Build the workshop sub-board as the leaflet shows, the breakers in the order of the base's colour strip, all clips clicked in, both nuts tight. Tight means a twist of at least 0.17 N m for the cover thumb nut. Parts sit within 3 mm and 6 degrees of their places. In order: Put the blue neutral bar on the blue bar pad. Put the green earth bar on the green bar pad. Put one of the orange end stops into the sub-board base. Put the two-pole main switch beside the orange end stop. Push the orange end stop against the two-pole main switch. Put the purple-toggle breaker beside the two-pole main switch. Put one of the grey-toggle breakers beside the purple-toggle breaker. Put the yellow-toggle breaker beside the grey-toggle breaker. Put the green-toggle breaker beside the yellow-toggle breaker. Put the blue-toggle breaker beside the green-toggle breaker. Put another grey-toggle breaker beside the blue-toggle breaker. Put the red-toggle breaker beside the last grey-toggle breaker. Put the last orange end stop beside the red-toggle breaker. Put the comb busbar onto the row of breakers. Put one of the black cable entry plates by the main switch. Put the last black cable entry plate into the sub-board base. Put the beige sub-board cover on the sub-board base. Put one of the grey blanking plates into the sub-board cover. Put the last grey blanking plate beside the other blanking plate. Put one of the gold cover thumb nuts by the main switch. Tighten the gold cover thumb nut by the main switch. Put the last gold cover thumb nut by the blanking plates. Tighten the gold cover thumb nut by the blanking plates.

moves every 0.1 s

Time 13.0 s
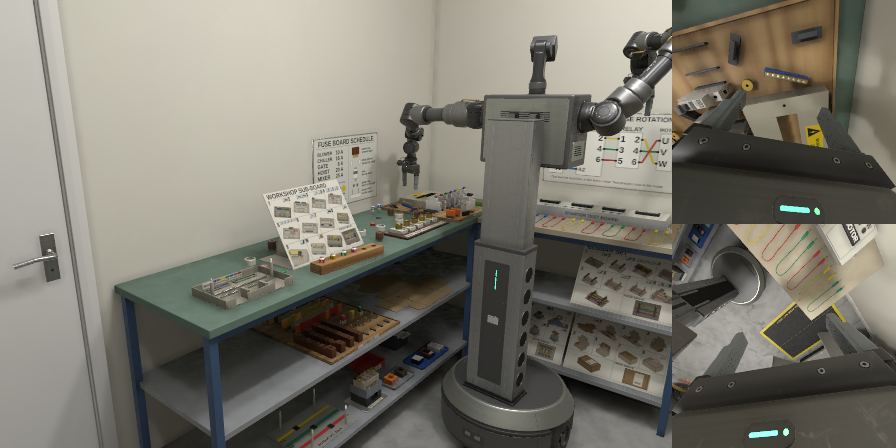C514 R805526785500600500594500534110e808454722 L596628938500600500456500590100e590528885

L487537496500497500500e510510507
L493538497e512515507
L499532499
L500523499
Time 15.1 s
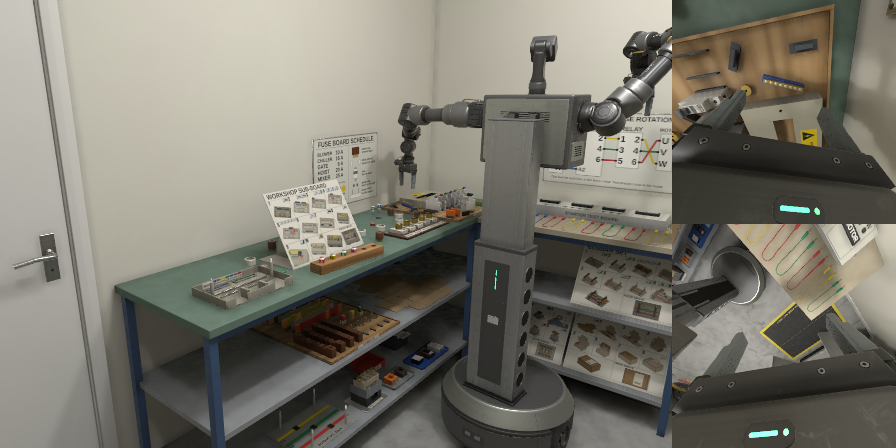C514 R805526785500600500594500534110e808454722 L593625937500600500454500589100e587528883

hold
hold
L500499500
hold
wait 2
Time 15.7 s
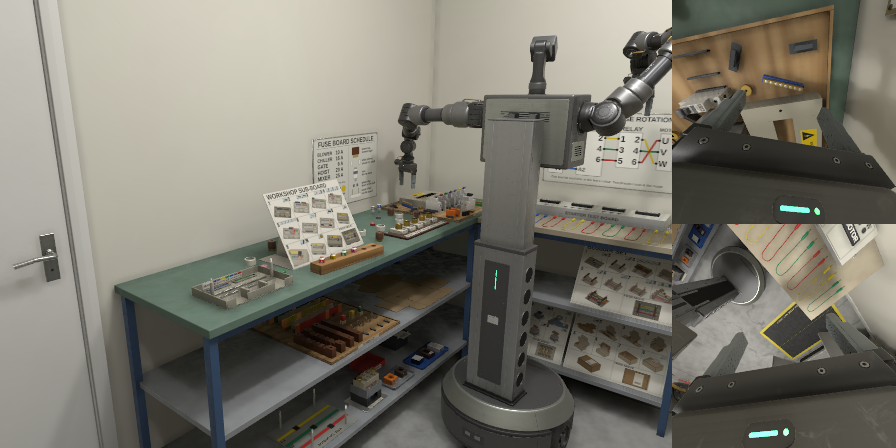C514 R805526785500600500594500534110e808454722 L593625937500600500454500589100e587528883

L501506500
L501513500
L500521500
L500526500
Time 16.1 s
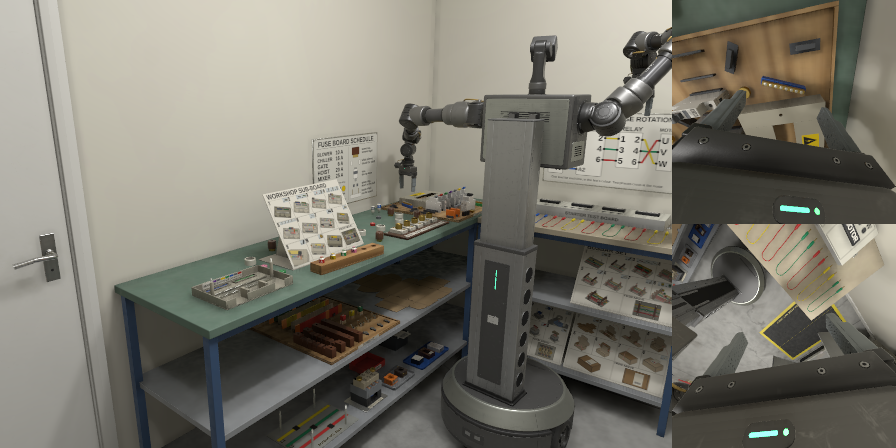C514 R805526785500600500594500534110e808454722 L593631937500600500454500589100e589529884

L500528500
L500528500
L500528500
L500527499
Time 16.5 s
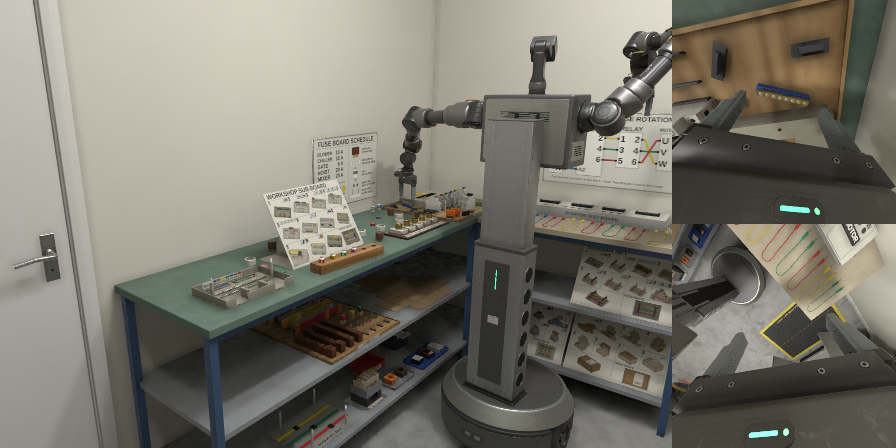C514 R805526785500600500594500534110e808454722 L593643937500600500454500589100e593532888

L500526499
L500524500
L500519500
L500513500
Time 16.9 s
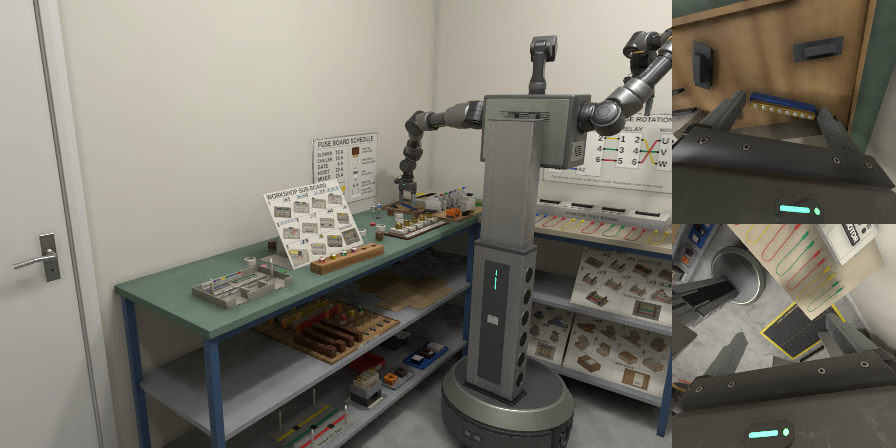C514 R805526785500600500594500534110e808454722 L593651937500600500454500589100e598538891

L499506500
hold
hold
L500500500500500500460
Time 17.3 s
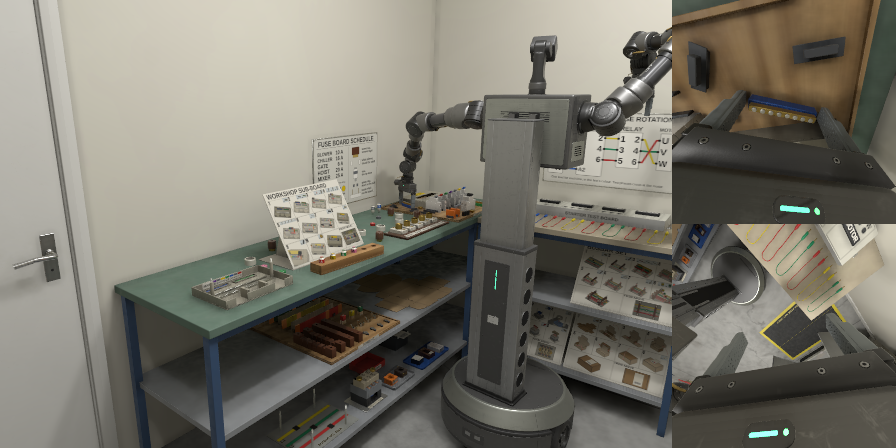C514 R805526785500600500594500534110e808454722 L593652937500600500454500589100e599539891

L500500500500500500460
L500500500500500500460
L500500500500500500490
L500500500500500500490
L500500499500500500490
hold
hold
L500500500
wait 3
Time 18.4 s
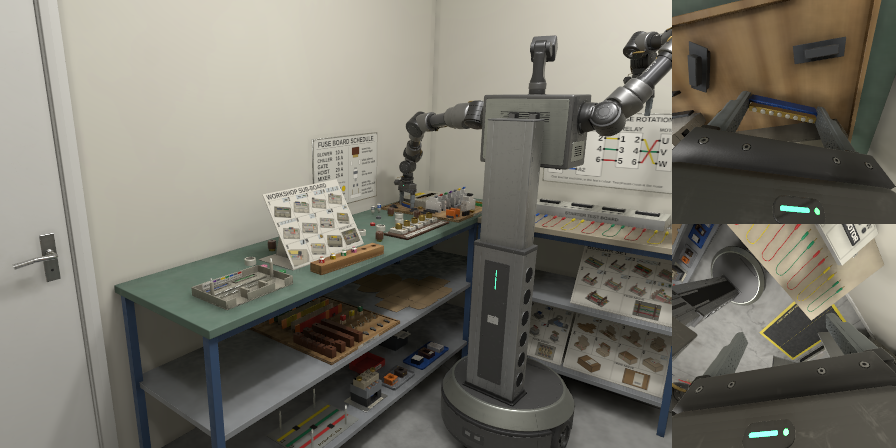C514 R805526785500600500594500534110e808454722 L593653937500600500454500589089e599539891

L500491500
L500481501501501500500
L500466500
L500454500
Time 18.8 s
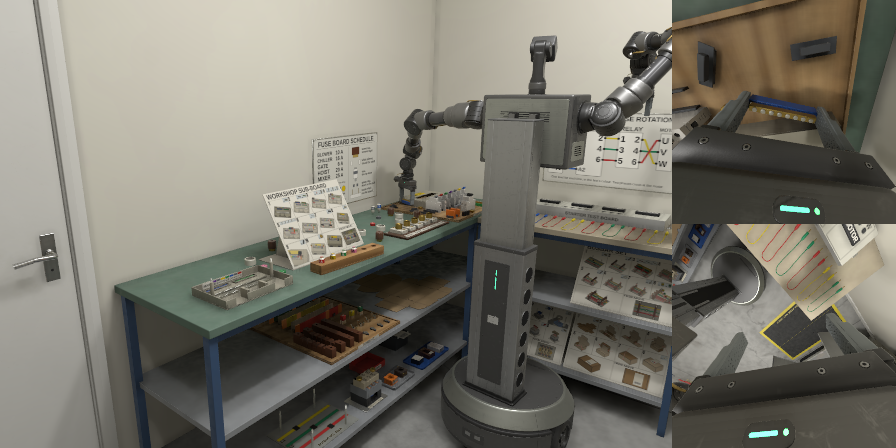C514 R805526785500600500594500534110e808454722 L593646938500600501455499589089e595535889

L501445499
L506444498499501500500
L521454496499507500500
L539469494499513500500
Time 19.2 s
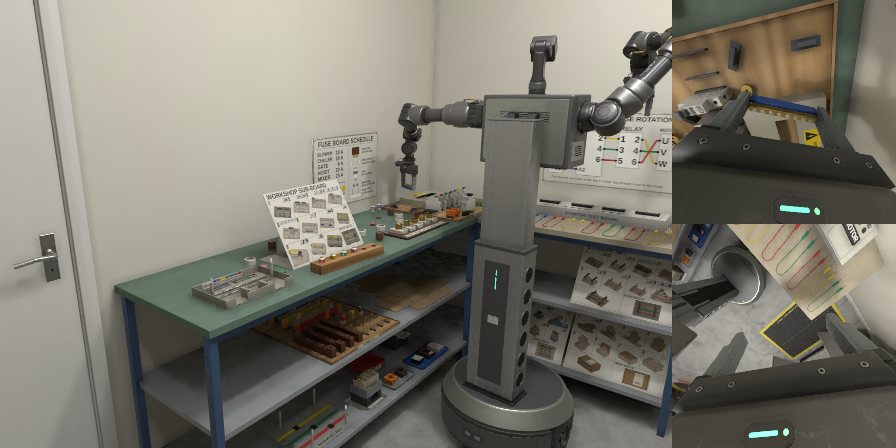C514 R805526785500600500594500534110e808454722 L596625937500600501457499591089e587528883

L553482492499518500500
L558488490500520500500
L559490490500522500500
L560490489500524500500
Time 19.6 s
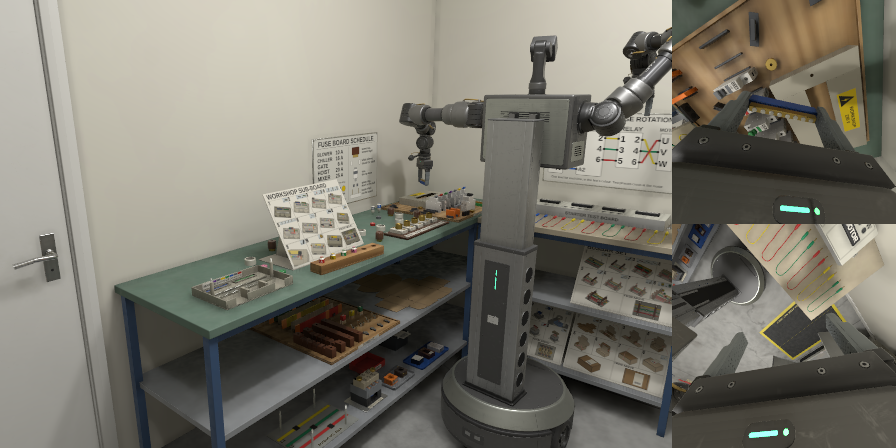C514 R805526785500600500594500534110e808454722 L617620933500600501483499599089e589527885

L558489489499527500500
Re501500500 L558488489500531500500e523495518
L557486490500535500500
L556483490500538500500
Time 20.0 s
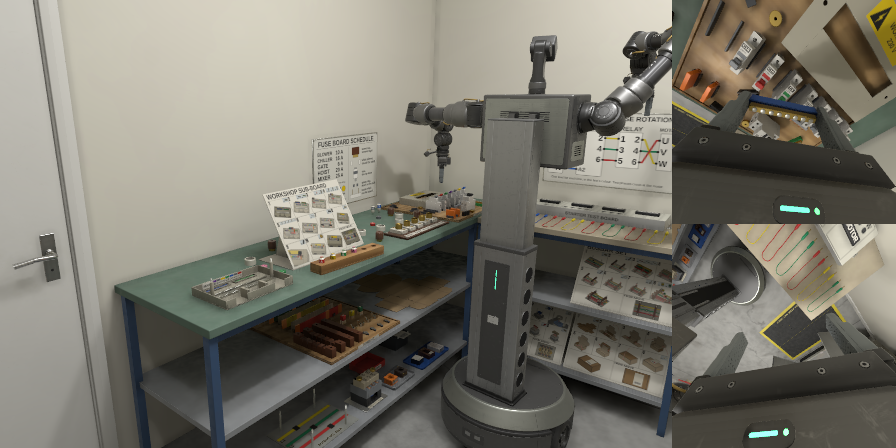C514 R805526785500600500594500534110e808454722 L640615929500600501524499597089e597525891

L556483488499540500500
L556483489499540499500
L556484489499540499500e537486518
L553484489500539500500e539477517
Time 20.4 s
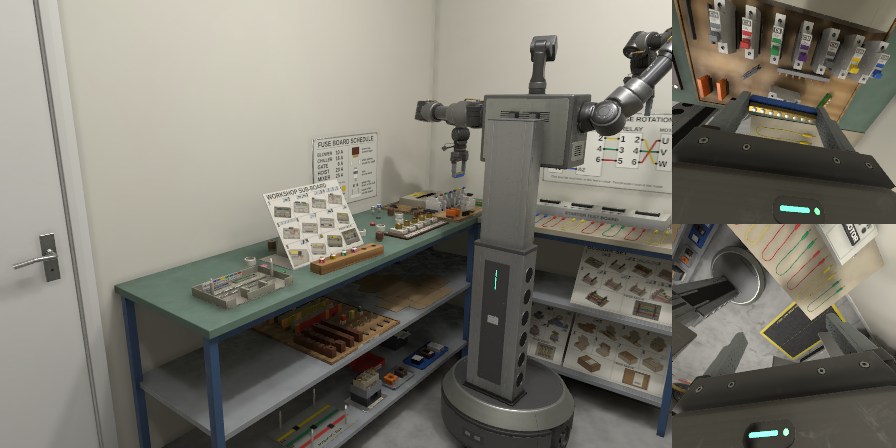C514 R805526785500600500594500534110e808454722 L662609924500600500571500570089e610523899

L546485491500534500500e538474514
L536488493500527500500e532481510
L525492495500518500500e520487506
L516495497500512500500
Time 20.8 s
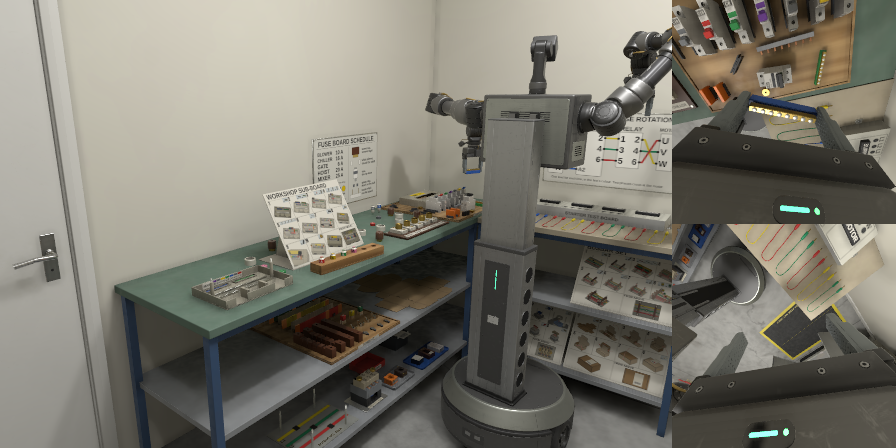C514 R805526785500600500594500534110e808454722 L677604922500600500593500538089e623514903

L506498498
hold
L500500500500500499500
hold
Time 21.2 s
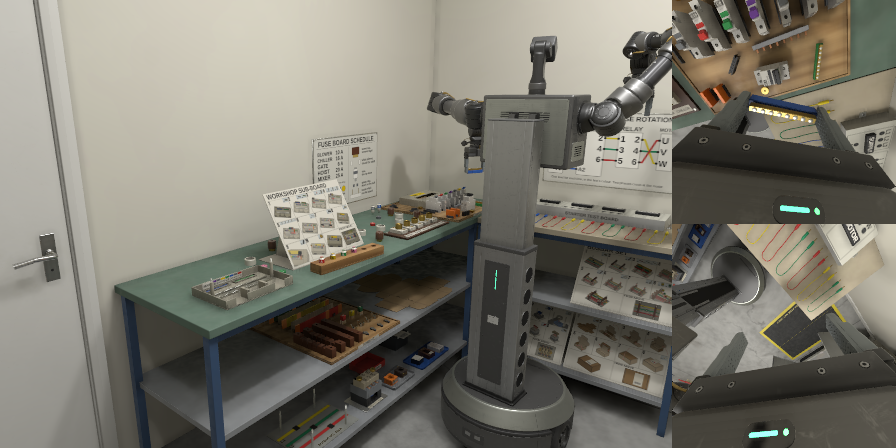C514 R805526785500600500594500534110e808454722 L679603921500600500594500533089e625514903

hold
B499500500
B496500501
B491500503
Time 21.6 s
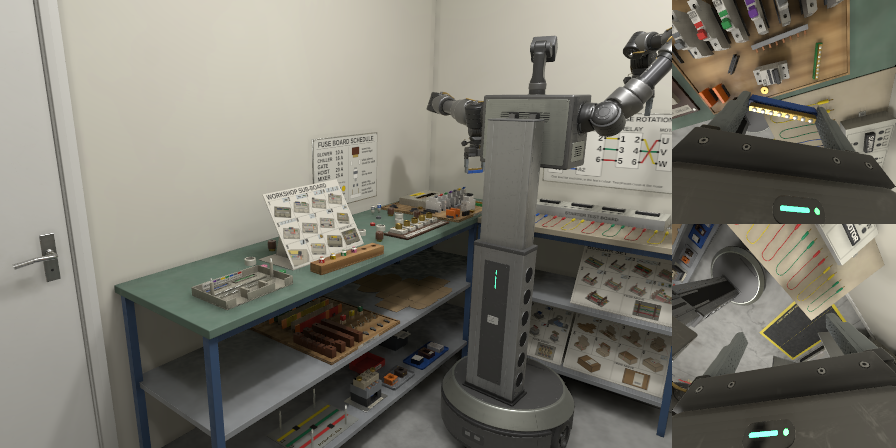C514 R805526785500600500594500534110e807454721 L679603921501600500594499533089e624514903

B485500505
B479500507
B474500508
B470500509
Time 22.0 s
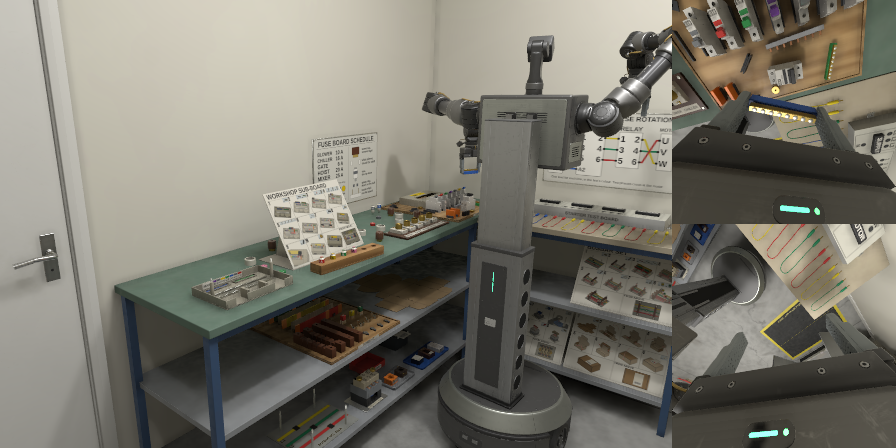C514 R799526782500600500593501536110e802454718 L670603915501600500594500535089e616514896

B466500511
B461500513
B456499515
B451499516
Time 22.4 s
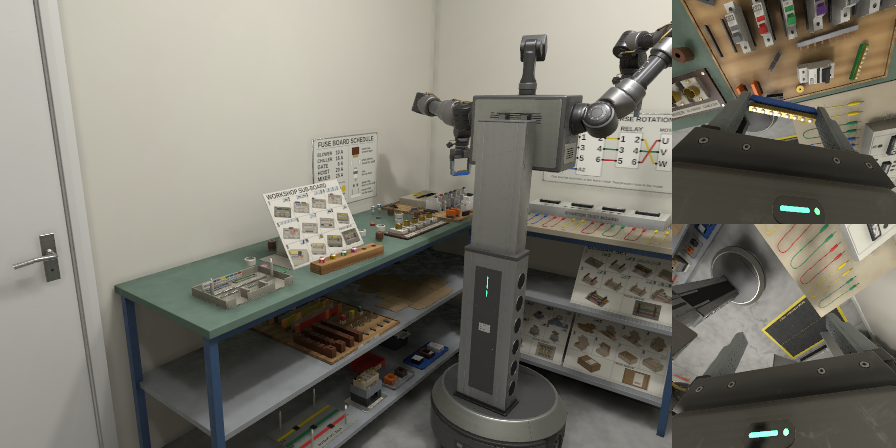C514 R787526774500600500592501539110e793454711 L654603903500600500593500538089e600514882

B447499516
B444499516
B441499518
B437499520
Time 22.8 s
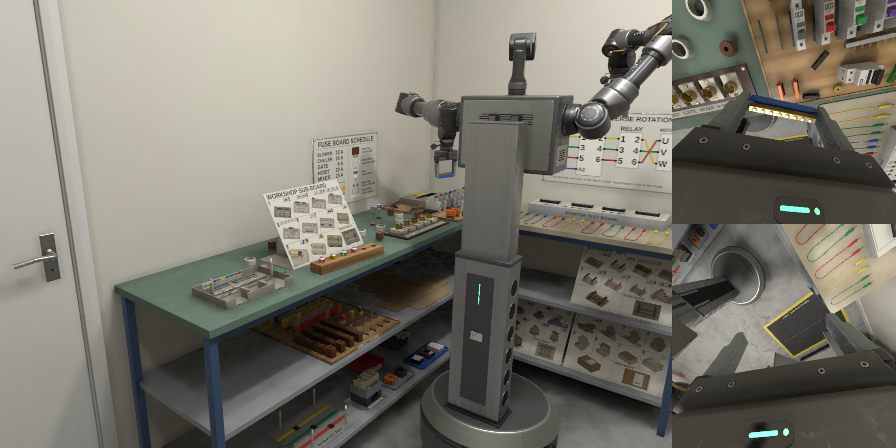C514 R770526762500600500590500544110e779454699 L631603884501600500590499543089e578514861

B434499521
L499499499 B431498523
R498499498 B429498523
B426498522
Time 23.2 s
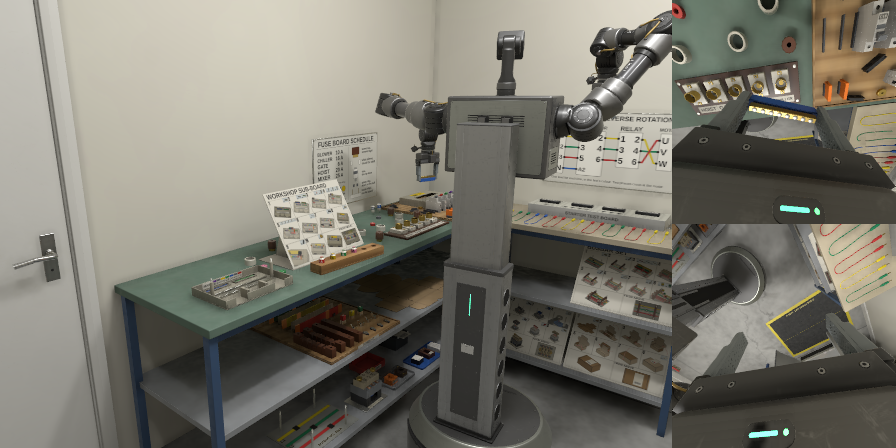C514 R750526747500600500587500550110e764454685 L603603860501600500587499549089e552514833

B425499522
B424498523
L501499499 B422498525
B421498525
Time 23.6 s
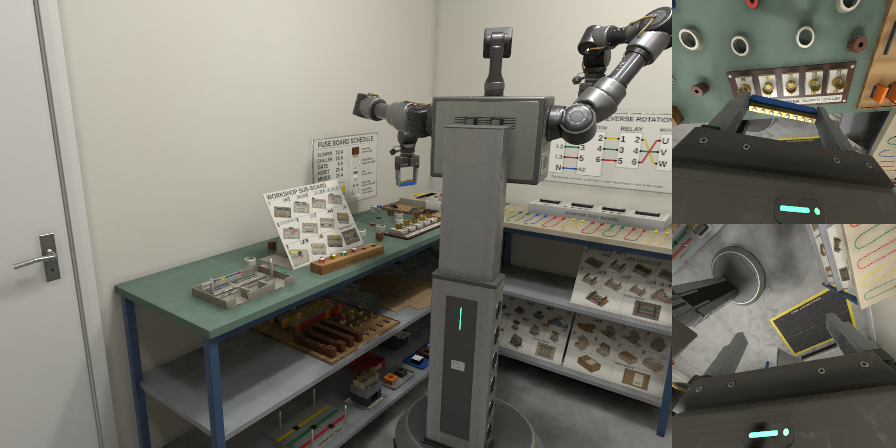C514 R732526730500600500584500555110e747454667 L579603834501600500584499554089e526514800

B421498524
B421498525
B421498524
B423498523
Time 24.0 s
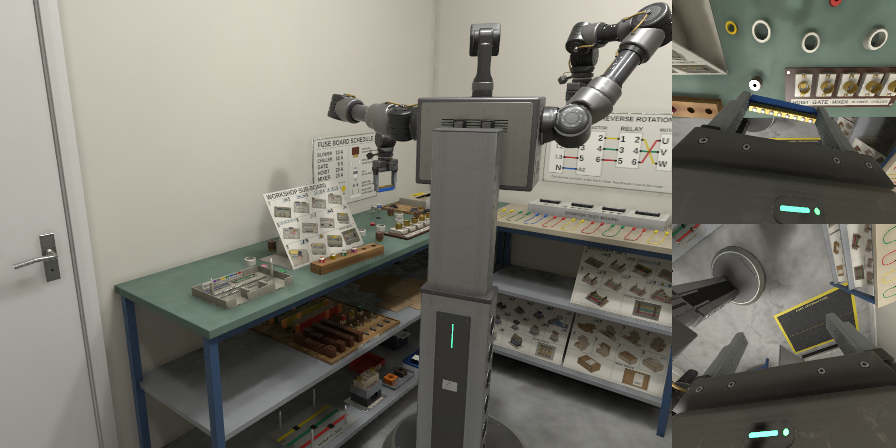C514 R709526707500600500579500561110e732454647 L548603797501600500580499560089e502514764

B423498524
B424498524
B425498523
B429499522
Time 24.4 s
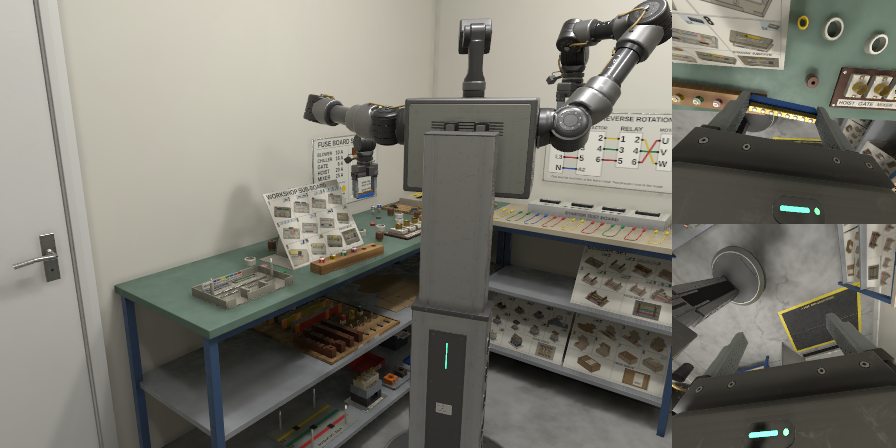C514 R692526685500600500574500567110e718454628 L524603764501600500575499566089e480514728

B430499521
B433499521
B437499521
B440499520
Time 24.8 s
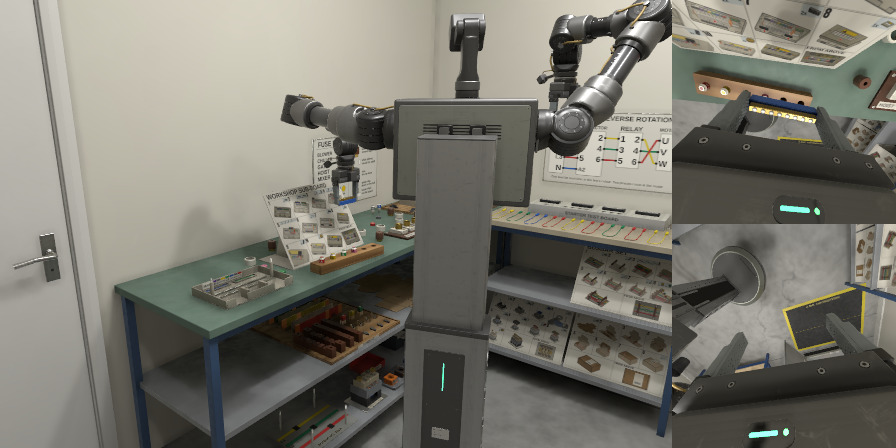C514 R677526665500600500570500571110e707454609 L505603734501600500571499570089e464514695

B443499518
L501500501 B447499517
B450499515
B455499514
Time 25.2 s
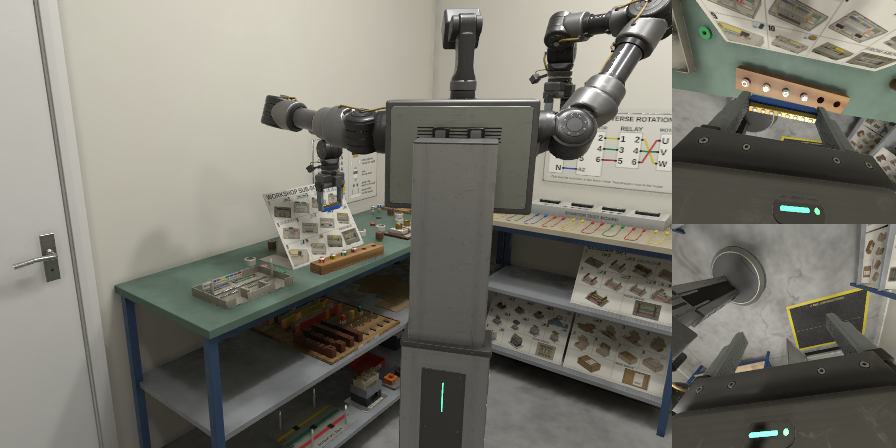C514 R667526650500600500567500574110e699454594 L493603711501600500568499573089e452514667

B459499513
R501500501 B464499511
B469499509
B474499507
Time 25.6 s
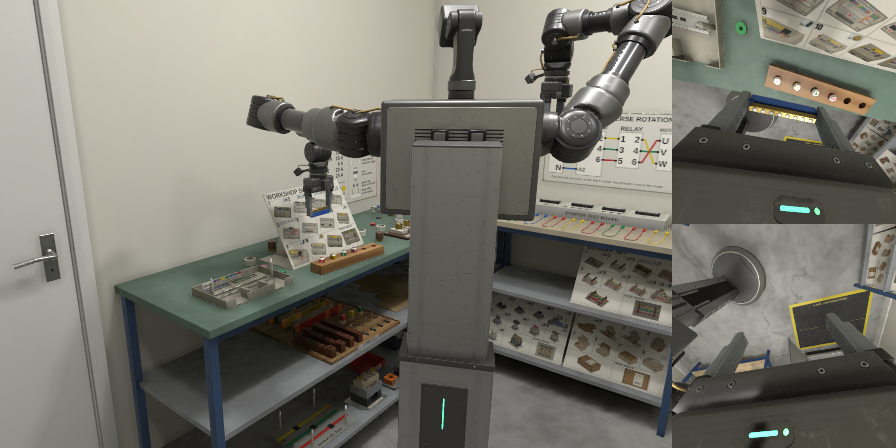C514 R659526636500600500564500577110e694454583 L482603690501600501565499576089e444514648

B479500505
B484500504
B489500504
hold
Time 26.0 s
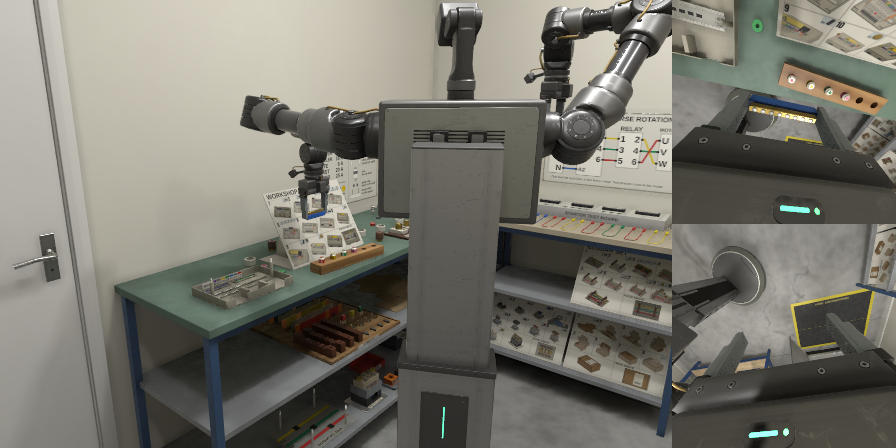C514 R657526630500600500563500578110e692454577 L479603683501600501564499577089e442514640

hold
hold
hold
hold
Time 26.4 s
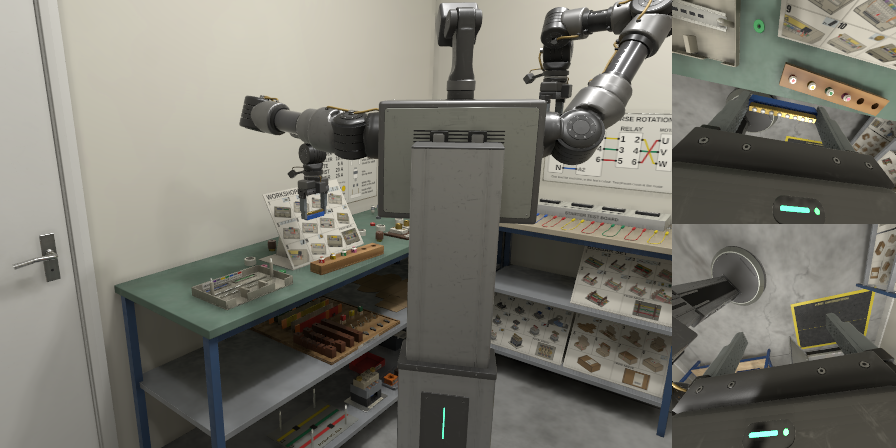C514 R657526631500600500563500578110e692454577 L479603683501600500564499577089e441514639

hold
hold
hold
hold
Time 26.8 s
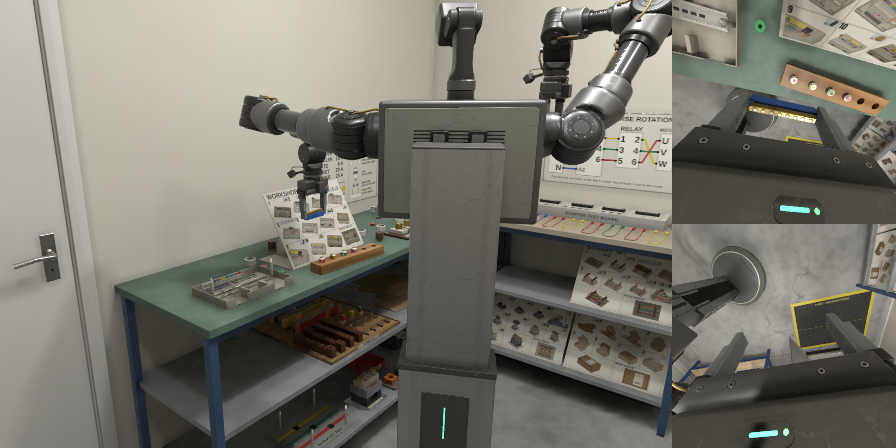C514 R656526630500600500563500578110e692454578 L479603682501600500564499577089e441514639

L499500500
L492503496
L481506490
L466511483
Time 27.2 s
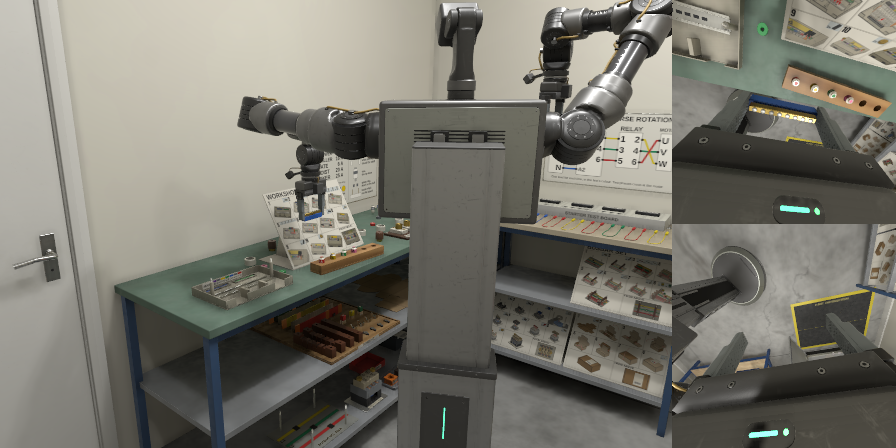C514 R657526631500600500563500578110e692454578 L476604681500600500564499577089e439515637

L455514478
L449517475
L447518474
L448518475
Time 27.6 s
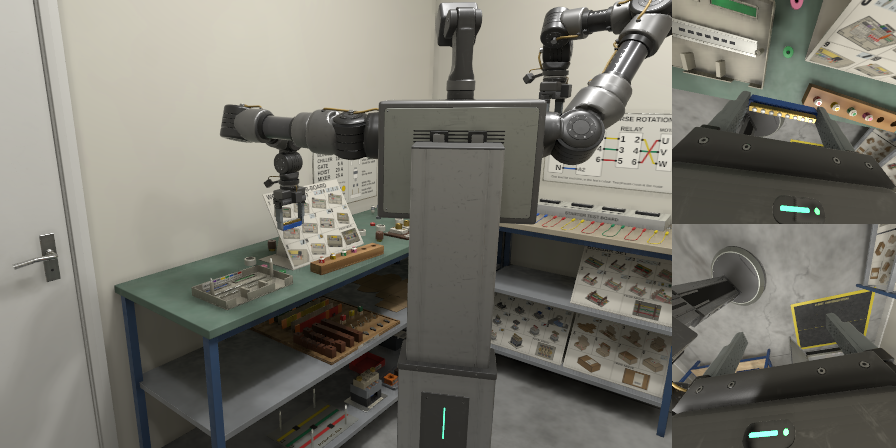C514 R656526631500600500563500578110e692454578 L457611672501600500564499577089e428520623

L449518475
L449517475
L448517475
L447517475500499501500
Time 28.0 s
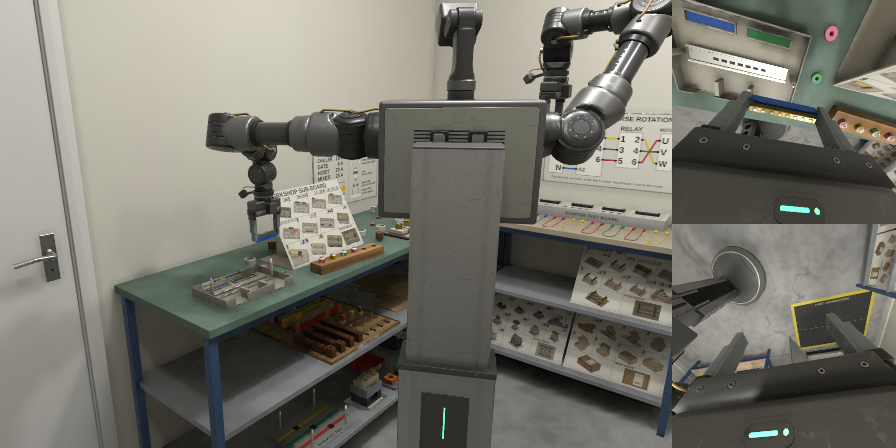C514 R657526631500600500563500578110e692454578 L436618662501600500564499577089e421526608

L448516475
L447512475
L448508475
L450504476
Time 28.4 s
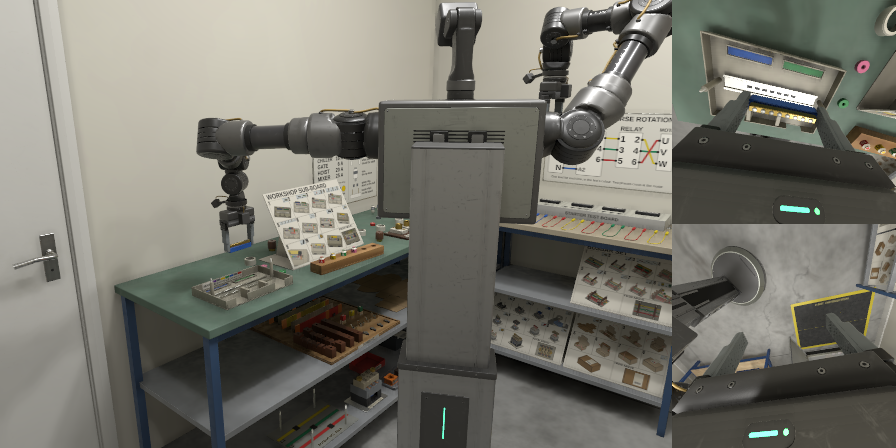C514 R656526631500600500563500578110e692454578 L418623654500600500563500577089e418528597

L454501477
L465500483
L478500489
L490499496
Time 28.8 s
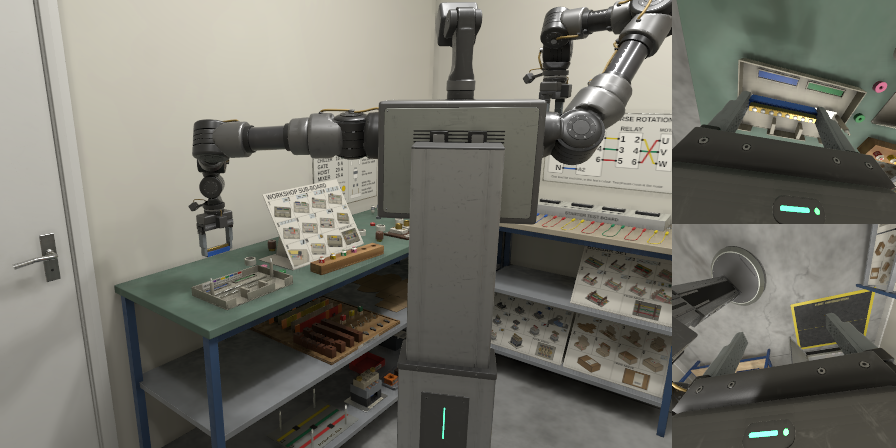C514 R656526631500600500563500578110e692454578 L401624645500600500563499577089e417529592

L497499499
hold
hold
hold
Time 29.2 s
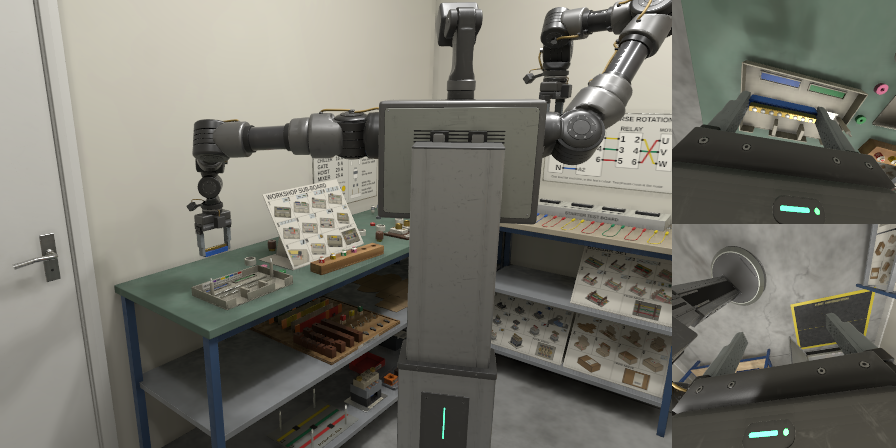C514 R656526631500600500563500578110e692454578 L400623645500600500563500577089e417529592

L499506499
L498513498
L497526497500501500500
L498535498
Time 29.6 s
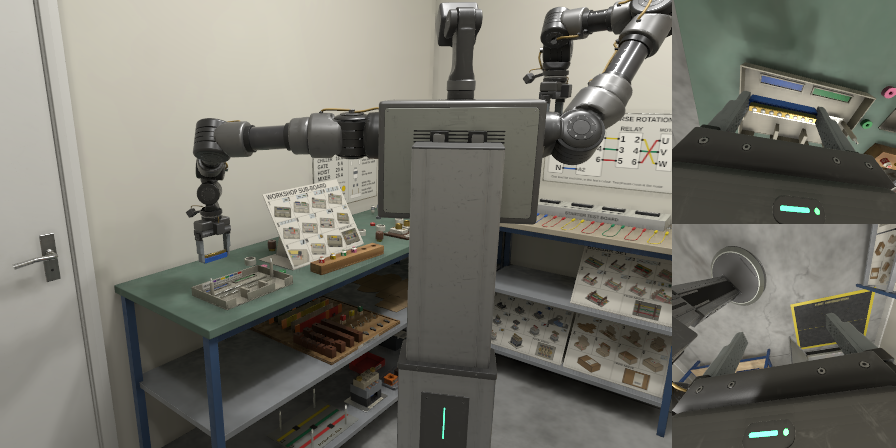C514 R656526631500600500563500578110e692454578 L399631644500600500564500577089e417529594

L499540499
L500539500
L500533500
L501525499e507509516
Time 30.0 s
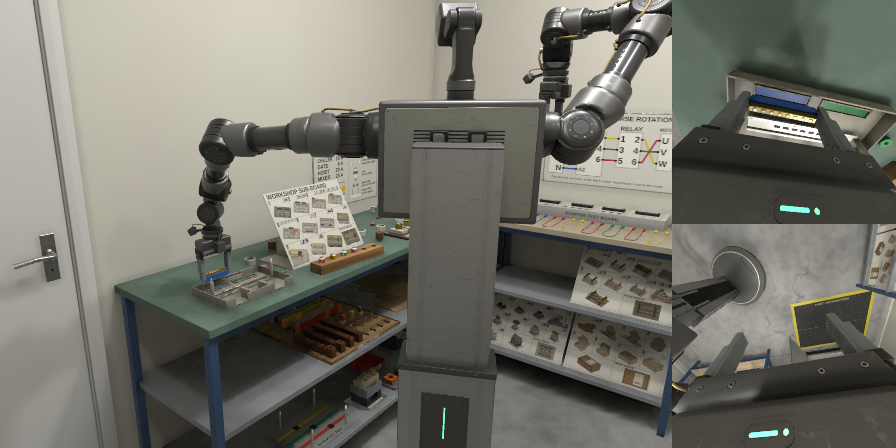C514 R656526631500600500563500578110e692454578 L399644644500600500564500577089e420531604

L501517499e503509511
L500512499e503508506
L500506501
hold
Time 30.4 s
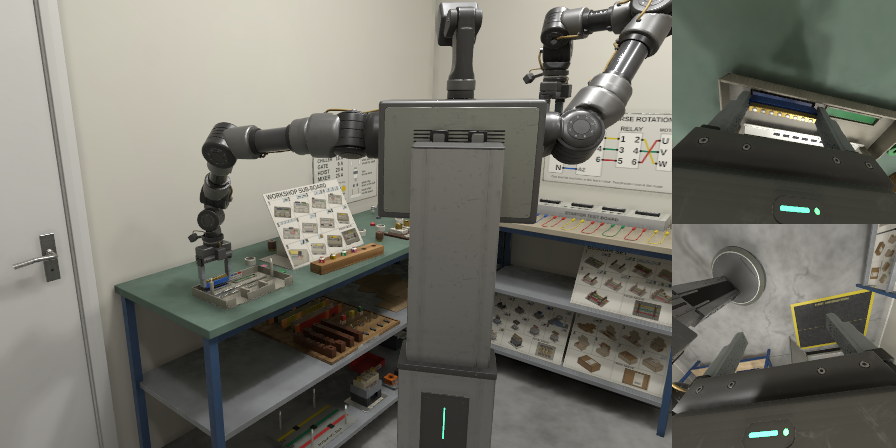C514 R656526631500600500563500578110e692454578 L399650644500600500564500577089e421533607

hold
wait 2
L501503499
L501506499499500500500
L501509500
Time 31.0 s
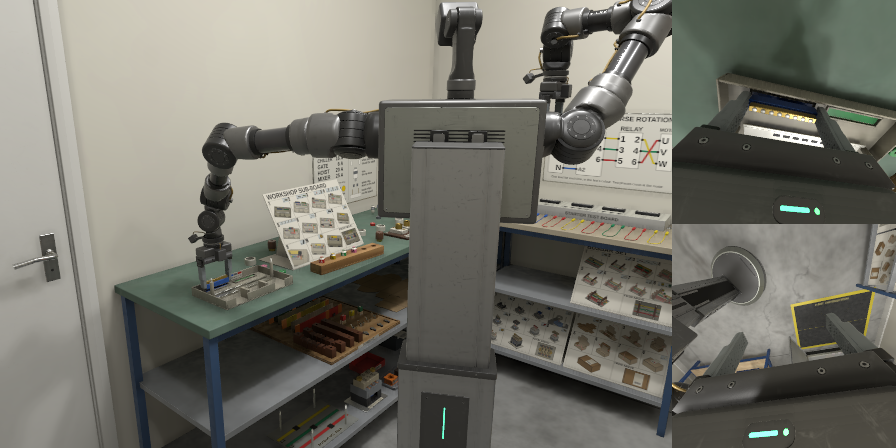C514 R656526631500600500563500578110e692454578 L399651644500600500564500577089e422534608

L501509501
L501511500
L501513501
L501514501
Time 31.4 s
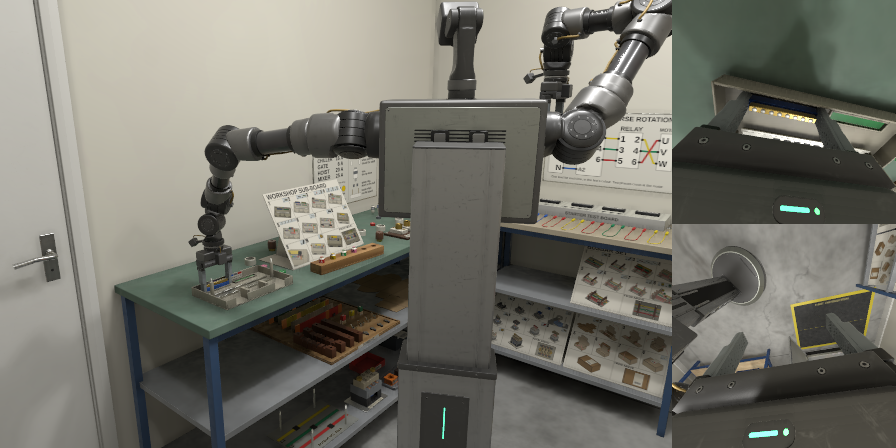C514 R657526630500600500563500578110e692454578 L399653644500600500564500577089e423536610

L501517501
hold
L501518501
hold
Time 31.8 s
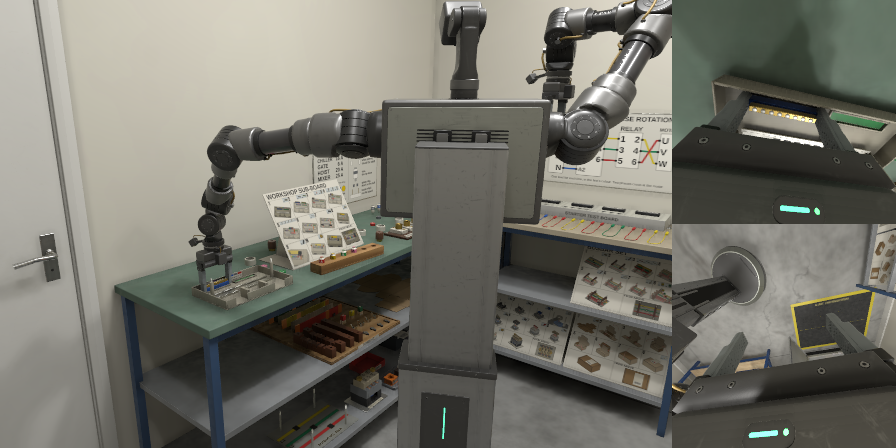C514 R658526630499600500563500578110e692454578 L399653644500600500564500577089e423536610

hold
hold
L501512502
L501506502
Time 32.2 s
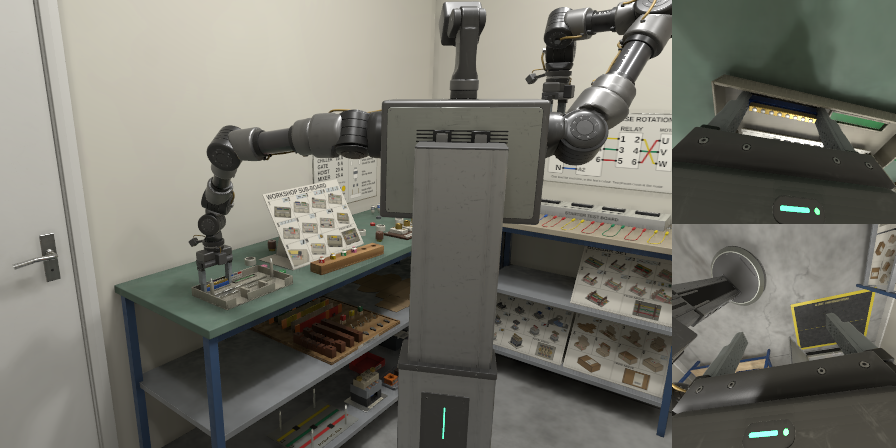C514 R658526630499600500563500578110e692454578 L399653644500600500564500577089e423536610

L501502502
L501498501
L501497501
hold
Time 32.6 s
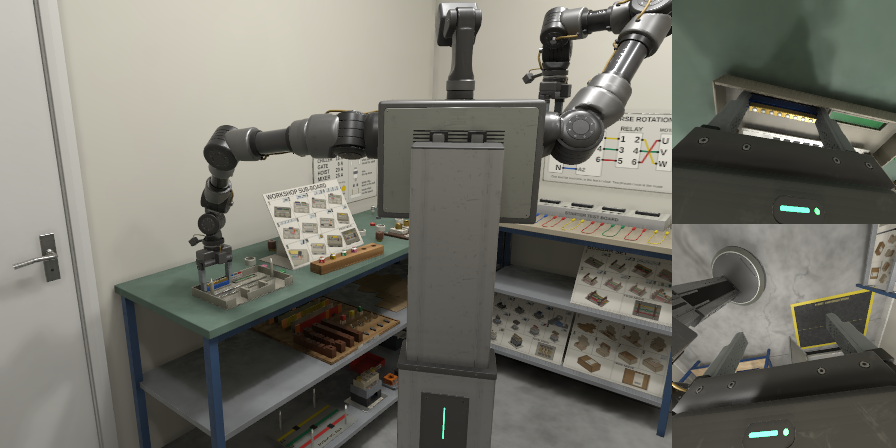C514 R656526631500600500563500578110e692454578 L399653644500600499564501577089e422535609

L501499501
hold
hold
L501497501
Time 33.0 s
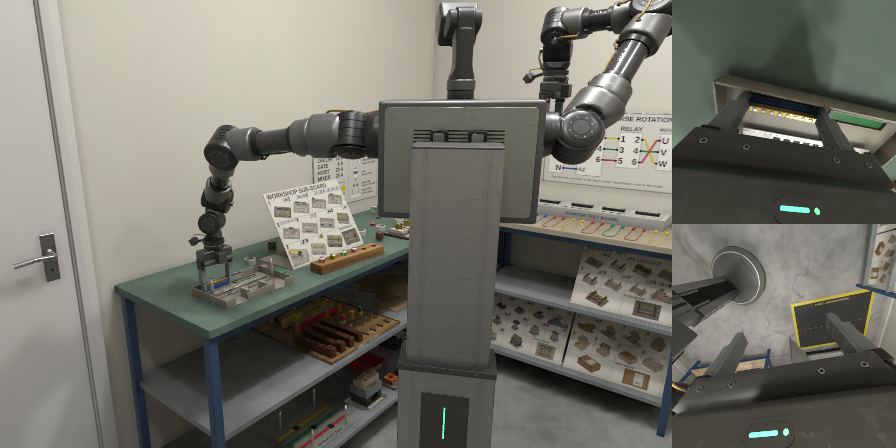C514 R656526631500600500563500578110e692454578 L399653644500600499564501577089e422535609

L501494501
L501492501
L500493500
hold
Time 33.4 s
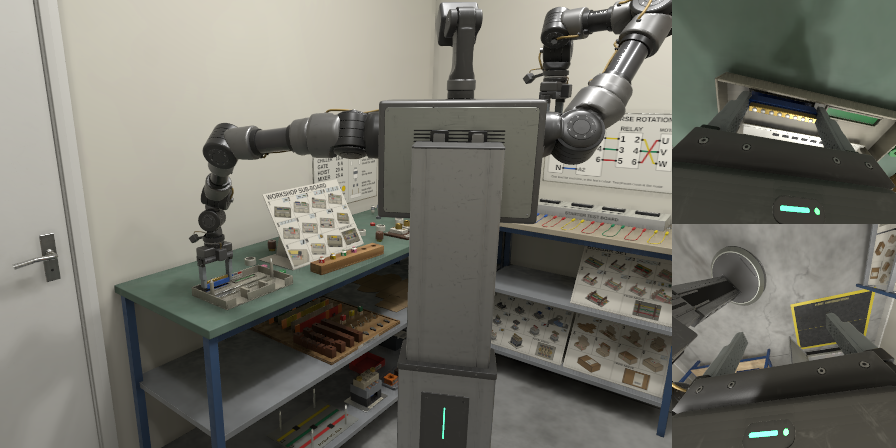C514 R657526631500600500563500578110e692454578 L400650644500600499564500577089e422534608

hold
hold
hold
hold
hold
